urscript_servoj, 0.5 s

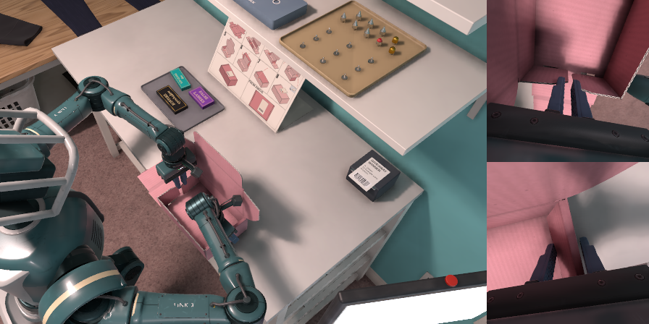R joints 83 41 -97 118 60 -87 76, 440 -162 836, 31 -15 -94, 4 -99 17, 39. L joints 85 26 -89 105 86 -90 -10, 416 57 875, 0 0 -100, -100 -2 0, 12. Torso joints 330. Base. Camera 138 -610 1965, 36 45 -81, 79 -62 0
servoj([1.4555, 0.7186, -1.6966, 2.0626, 1.0535, -1.5219, 1.3309]) # right
rq_move(165) # right
servoj([1.4914, 0.4549, -1.5500, 1.8267, 1.4952, -1.5728, -0.1805]) # left
rq_move(228) # left
set_torso([0.330])
set_base([0.000, 0.000, 0.0000])

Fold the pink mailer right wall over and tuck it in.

servoj([1.4636, 0.7016, -1.8050, 2.1410, 0.7948, -1.5623, 1.4422]) # right
rq_move(191) # right
servoj([1.4857, 0.4538, -1.5544, 1.8196, 1.4943, -1.5701, -0.1858]) # left
rq_move(226) # left
set_torso([0.329])
